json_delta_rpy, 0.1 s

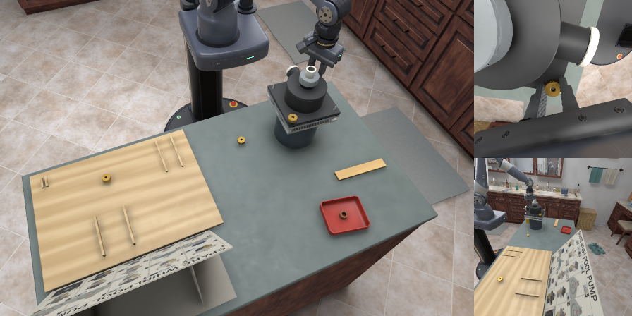R 435 196 1033, 0 0 -100, -87 -50 0, 23. Base. Camera 1113 -317 1782, -51 21 -83, 33 94 3

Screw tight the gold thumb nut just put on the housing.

{"arm": {"position": {"x": 0.0, "y": -0.4, "z": -0.2}, "rotation": {"roll": -0.1, "pitch": 0.0, "yaw": -3.3}, "grip": 0.00}}
